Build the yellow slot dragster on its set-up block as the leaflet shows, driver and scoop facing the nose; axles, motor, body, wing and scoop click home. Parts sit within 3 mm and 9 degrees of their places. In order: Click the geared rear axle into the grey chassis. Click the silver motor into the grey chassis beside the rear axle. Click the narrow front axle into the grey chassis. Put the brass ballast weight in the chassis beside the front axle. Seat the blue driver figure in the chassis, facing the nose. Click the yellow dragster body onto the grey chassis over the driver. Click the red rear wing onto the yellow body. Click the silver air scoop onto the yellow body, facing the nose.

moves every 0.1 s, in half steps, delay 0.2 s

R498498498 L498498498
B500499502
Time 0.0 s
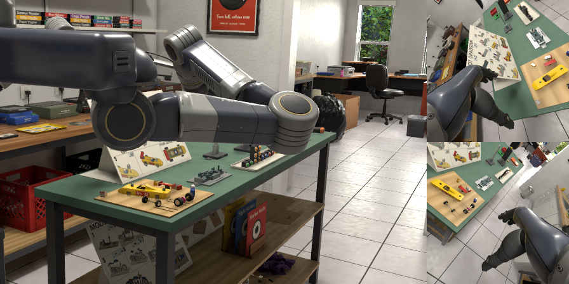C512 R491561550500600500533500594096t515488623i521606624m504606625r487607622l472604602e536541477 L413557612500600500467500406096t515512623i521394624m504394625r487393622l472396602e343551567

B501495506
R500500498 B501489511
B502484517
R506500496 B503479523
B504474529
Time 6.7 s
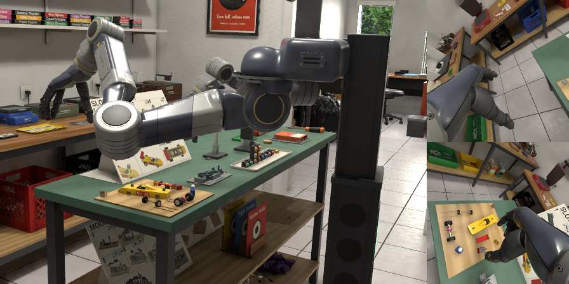C512 R479583621499600500405498469046t515505625i515588626m506544573r490540565l479539559e554562683 L412558565500600500594500466096t515512623i521394624m504394625r487393622l472396602e456551494

R513562443498446500500e491528485
R513562441498446502500e485524485
R512560449500452502500
R511556459500462502500
R508538473498476502500
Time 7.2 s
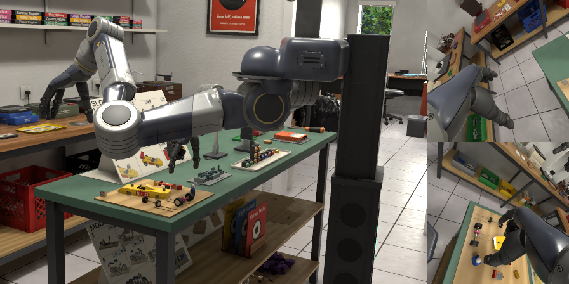C512 R482601605498600497434497425055t515499624i515594625m506544575r490540566l479539560e553572678 L412557565500600500594500466096t515512623i521394624m504394625r487393622l472396602e456551494

R505514490
R502502498500498500500
hold
hold
R500514502
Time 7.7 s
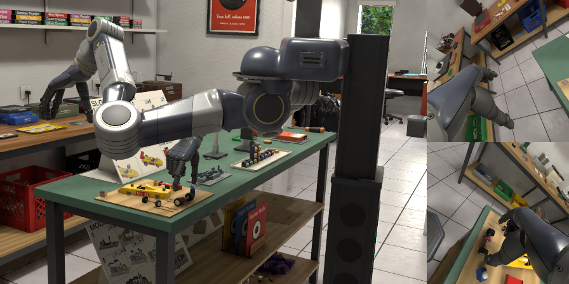C512 R484610599498600497450496414055t515499624i515594625m506544575r490540566l479539560e550576676 L412558565500600500594500466096t515512623i521394624m504394625r487393622l472396602e456551494

R500540502
R500548502
R502538502
R502522500
hold
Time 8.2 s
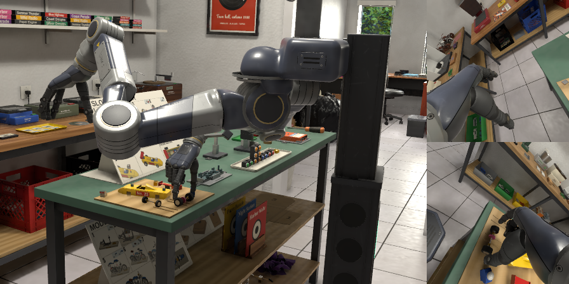C512 R483617599498600497450497414055t515499624i515594625m506544575r490540566l479539560e553579674 L412558565500600500594500466096t515512623i521394624m504394625r487393622l472396602e456551494

hold
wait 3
R504498500
hold
hold
Rt500501500i500498500
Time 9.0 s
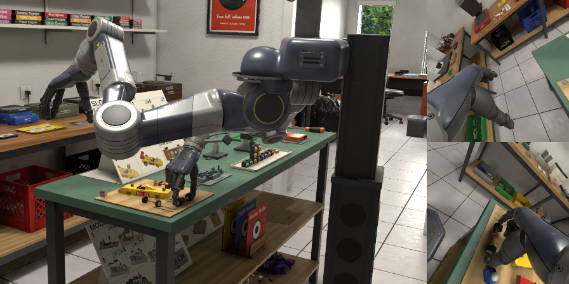C512 R483619599498600497450497414055t515499624i515594625m506544575r490540566l479539560e554580674 L412558565500600500594500466096t515512623i521394624m504394625r487393622l472396602e456551494

Rt500509500i500493500
R502500498t500511500
R502502498t500505500i500493500
Rt500504500i500495500
R502500500t500510500i500488500m500500499r500500499l500500499
Rt501523498i501477498m500500497r500500497l500500497
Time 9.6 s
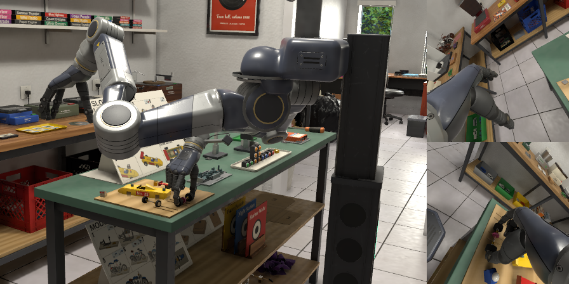C512 R483620599498600497450497414044t515507624i515588625m506544575r490540566l479539560e554580673 L412558565500600500594500466096t515512623i521394624m504394625r487393622l472396602e456551494

Rt502533495i502467495l501500497
Ri503469495m500500497r500500497
R502498500t502530495m500500497r500500497l501501498
R502486500t502527496i503473496m500500497l501501498
R502468504500502502500t501524497i502475497m500500497r500500497l500500498e495484510
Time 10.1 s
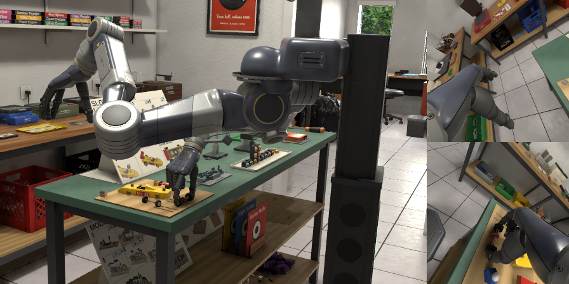C512 R484620599498600497450497414041t515509624i515585625m506544571r490540563l479539557e554580673 L412558565500600500594500466096t515512623i521394624m504394625r487393622l472396602e456551494

R508446521498518502500t501522498i501478498m500500497r500500497l500500498e515478517
R514434545498534500500t501519498i501480498m500500497l500500498
R517452563498546502500t501518499i501482499m500500497r500501497l500501498
R518478571496552502500t501517499m501500497l500501498
R520492571496554502500
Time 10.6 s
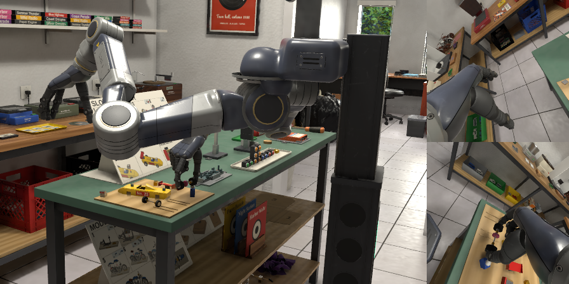C512 R485608606497600497435495424041t515508624i515586625m506544566r490540559l479540553e558576677 L412558565500600500594500466096t515512623i521394624m504394625r487393622l472396602e456551494

R518498571498554504500t501522498i502479498m500501498r500501499l500501499
R518500571498554504500t502526497i502476497
R518500573500556502500t502527497i502475497r500502499
R520498571500556502500
R520498571500554504500t502526497
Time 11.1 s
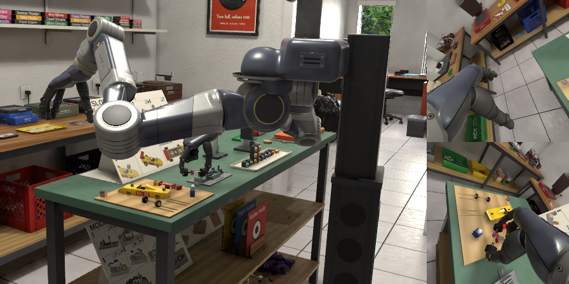C512 R490606627491600496406490468042t515508625i515585625m506545563r490542556l478542551e584581671 L412557565500600500594500466096t515512623i521394624m504394625r487393622l472396602e456551494

R518500571500554504500t501525497
R518502571500554504500
R518504571502554504500e523518464
R518510567502552504500e519498486
R515524555502544502500e518490498
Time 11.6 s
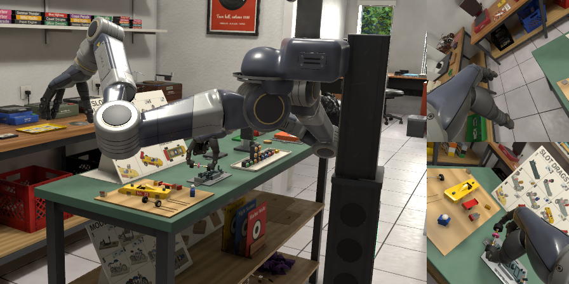C512 R494606647487599502403487521042t515508625i515585625m506545563r490543556l478542551e598587658 L412557565500600500594500466096t515512623i521394624m504394625r487393622l472396602e456551494

R512532541502532502500e514486501
R508522521502516502500e508490501
Re502496504
hold
hold
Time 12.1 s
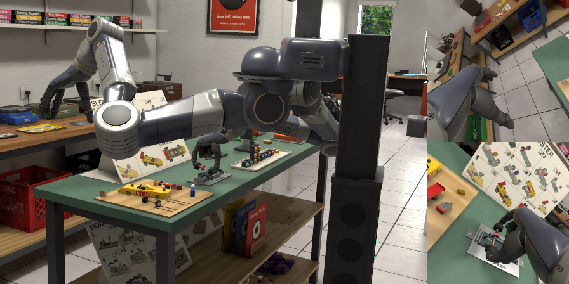C512 R497612659486599507414484548042t515508625i515585625m506545563r490543556l478542551e603585656 L412558565500600500594500466096t515512623i521394624m504394625r487393622l472396602e456551494

hold
hold
R502516500500502500500e501492506
R502532500e503484510
R502528500e503486508
R502514500e499492506
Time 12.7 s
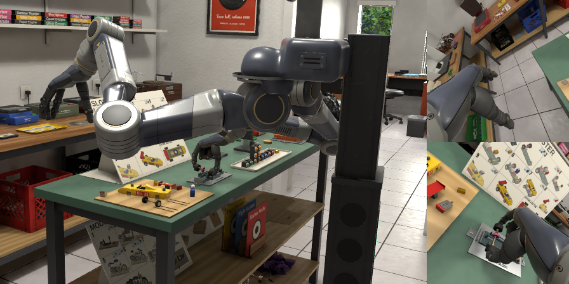C512 R497615659486599507414484549042t515508625i515585625m506545563r490543556l478542551e603584657 L412557565500600500594500466096t515512623i521394624m504394625r487393622l472396602e456551494

R498506500e493492513
R496502502500500500500e489490517
R494500504500500498500e486486523
R494502504498500496500e480484526
R496504502493500489500e469484533
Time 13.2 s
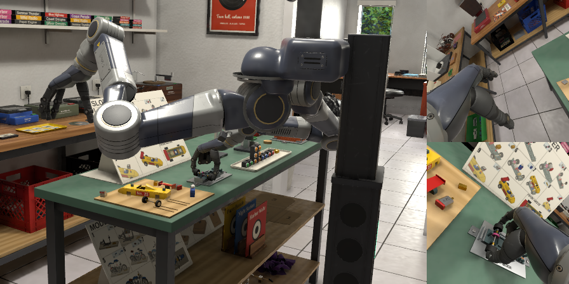C512 R496618659487599507414485549042t515508625i515585625m506545563r490543556l478542551e603581660 L412557565500600500594500466096t515512623i521394624m504394625r487393622l472396602e456551494

R498504502490500481500
R502504500493500487500
R506506497
hold
R504502498
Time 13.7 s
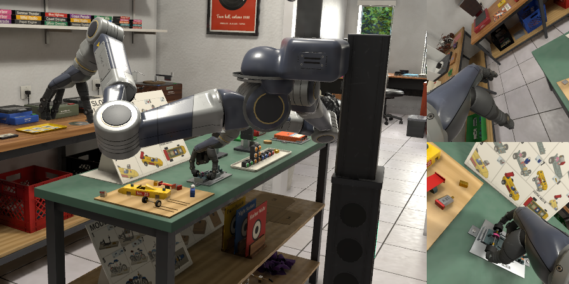C512 R496619660497600502413496549042t514508625i515585625m506545563r490543556l478542551e596577668 L412558565500600500594500466096t515512623i521394624m504394625r487393622l472396602e456551494

R502504500
hold
Rt503525497i502477497r499500500
hold
Rt503530496i502472496
Rt504541491i504462491
R502508498t503543490i504460490
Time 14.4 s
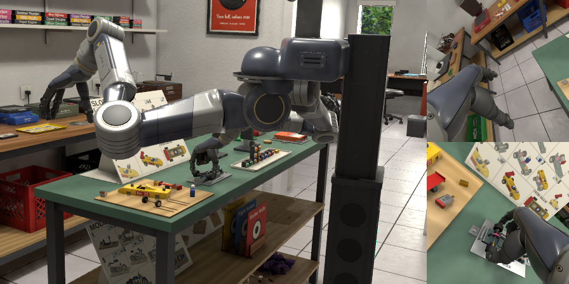C512 R496619660497600502413496549042t515508624i515585625m506545563r490543556l478542551e597577667 L412557565500600500594500466096t515512623i521394624m504394625r487393622l472396602e456551494

R502514498t504543490
R502522500t504542490
R502522500t504539491i505462491
Rt503536493i505465493
Rt503531495i504469495
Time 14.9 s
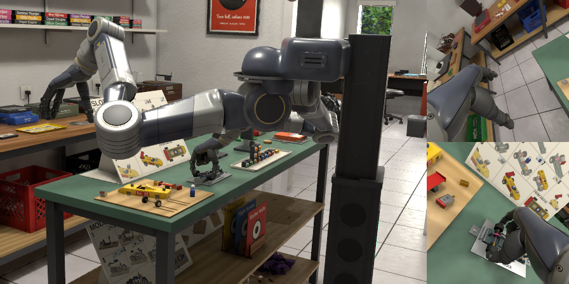C512 R496619659496600502413495549041t514508624i513584625m506545563r490543556l478542551e597577667 L412557564500600500594500466096t515512623i521394624m504394625r487393622l472396602e456551494

Rt503527497i504473497
Rt502522498i503478498
R504510500t502520498i503480498
R504502500498500498500t502521498
R502496500494500501500t502526497i503474496
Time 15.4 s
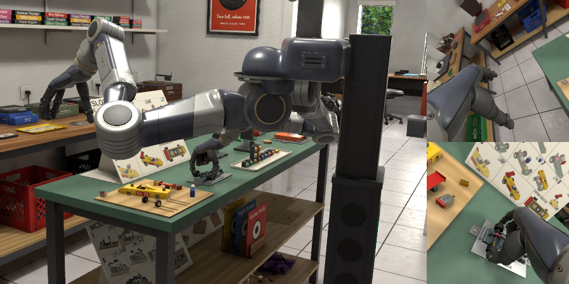C512 R496619659496600502413496550042t514508624i514585625m506545563r490543556l478542551e596577667 L412558564500600500594500466096t515512623i521394624m504394625r487393622l472396602e456551494

R504490500492500505500t502530496i503470495
R504492500t502533495i503468494
hold
Ri503469494
Rt503532495
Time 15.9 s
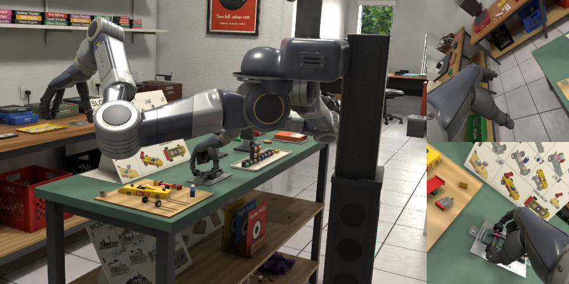C512 R496618660495600498413496550042t514508624i515584625m506545563r490543556l478542551e598577667 L412557565500600500594500466096t515512623i521394624m504394625r487393622l472396602e456551494

Rt503531495i502470495
hold
Rt503530496i502472496
R504500498
Rt502528496i503473496
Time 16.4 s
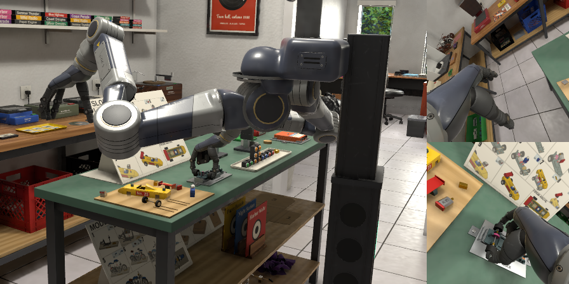C512 R496618660495600498413496550042t514508624i514584625m506545563r490543556l478542551e598577667 L412557565500600500594500466096t515512623i521394624m504394625r487393622l472396602e456551494

hold
Rt502529496i502471495
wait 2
R502502500502502498500
R502504500504502498500
R502506498506500497500
R502506498504500498500
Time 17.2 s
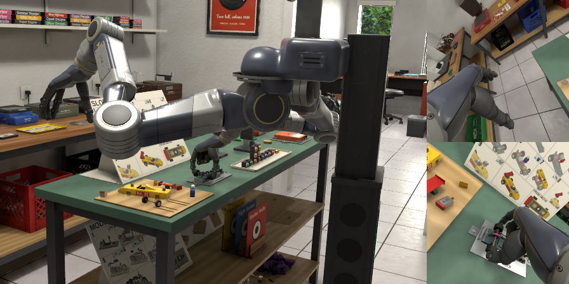C512 R496618660495600499413497550042t514508624i514585625m506545563r490543556l478542551e598577667 L412557565500600500594500466096t515512623i521394624m504394625r487393622l472396602e456551494

hold
Rt503528496i503472496
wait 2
R502504498t501514499i501486499
R502506498t499500500i499500500
R502504498t500498500i500501500
R502498500t500497500i500502500
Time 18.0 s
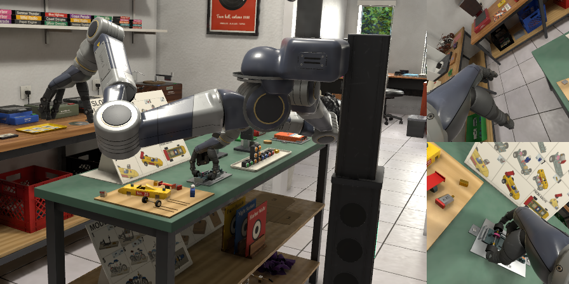C512 R496619660497600501413496550042t514508624i515585625m506545563r490543556l478542551e597577667 L412558565500600500594500466096t515512623i521394624m504394625r487393622l472396602e456551494

R502486500t500497500i500503500
R502472498t501493500i500507500m500499503r500499502l500499501
R502460498t501493500i501507500m500500506r501497503l500500503
R502458498t501495500m500500506r500498506l501498505
R502474498m500500506r500499504l501499503
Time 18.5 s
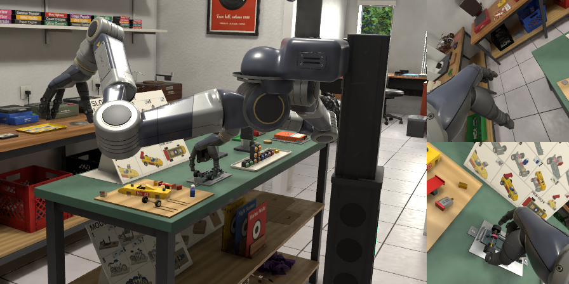C512 R496615659497600501413497550052t514501624i514592625m506544564r490542557l478541552e596577668 L412558565500600500594500466096t515512623i521394624m504394625r487393622l472396602e456551494

Rm500499505r500500503l501498504
R502498500m500499504r500500502
Rr500500502l501499503
R502498498r500500502l500500502
Rm500500501r500500502
R495496490502488500500t500509500i500490500r500500502
